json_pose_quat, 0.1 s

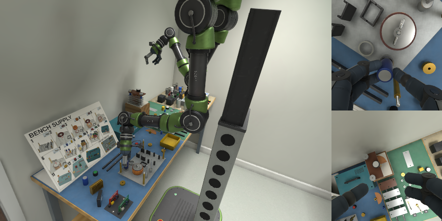R 532 -269 1244, 37 -4 -93, -27 -96 -6, 52, tips 0 -36 132, 12 34 133, -12 34 133. L 324 288 861, 3 -4 -100, -50 86 -5, 15, tips 0 16 144, 12 -16 146, -12 -16 146. Base. Camera -131 866 1556, 36 -81 -46, -89 -45 9
{"right": {"position": [0.532, -0.269, 1.244], "rotation": [0.005, -0.972, 0.139, -0.192], "gripper": 0.052, "thumb": [0.000, -0.036, 0.132], "index": [0.012, 0.034, 0.133], "middle": [-0.012, 0.034, 0.133]}, "left": {"position": [0.324, 0.288, 0.861], "rotation": [0.012, -0.260, 0.965, -0.024], "gripper": 0.015, "thumb": [0.000, 0.016, 0.144], "index": [0.012, -0.016, 0.146], "middle": [-0.012, -0.016, 0.146]}, "base": [0.000, 0.000, 0.000]}

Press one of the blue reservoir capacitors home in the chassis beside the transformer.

{"right": {"rotation": [0.005, -0.971, 0.139, -0.192], "gripper": 0.053, "index": [0.012, 0.035, 0.134], "middle": [-0.012, 0.034, 0.134]}, "left": {"position": [0.324, 0.288, 0.855], "rotation": [0.012, -0.260, 0.965, -0.023], "gripper": 0.000, "thumb": [0.000, 0.000, 0.138], "index": [0.012, -0.002, 0.140], "middle": [-0.012, -0.002, 0.141]}}
